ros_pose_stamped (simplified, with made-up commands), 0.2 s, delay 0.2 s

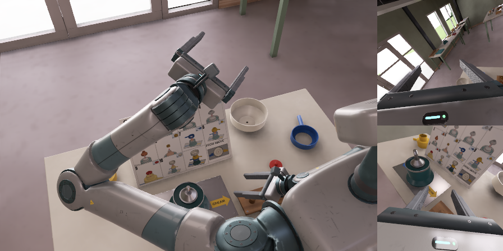R 433 -31 929, 64 44 -63, 56 -83 -1, 74. L 506 53 1521, 61 -77 -21, -76 -49 -41, 128. Camera -117 435 2130, 58 -26 -77, -43 -90 -2
right_pose: {position: {x: 0.4328, y: -0.0309, z: 0.9288}, orientation: {x: -0.863, y: -0.264, z: -0.410, w: 0.129}}
right_gripper: {position: 0.0743}
left_pose: {position: {x: 0.5061, y: 0.0531, z: 1.5208}, orientation: {x: 0.609, y: -0.482, z: 0.613, w: 0.145}}
left_gripper: {position: 0.1280}

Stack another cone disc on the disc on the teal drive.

right_pose: {position: {x: 0.3975, y: -0.1327, z: 0.8982}, orientation: {x: -0.871, y: -0.239, z: -0.414, w: 0.115}}
left_pose: {position: {x: 0.5061, y: 0.0523, z: 1.5208}, orientation: {x: 0.609, y: -0.481, z: 0.614, w: 0.145}}
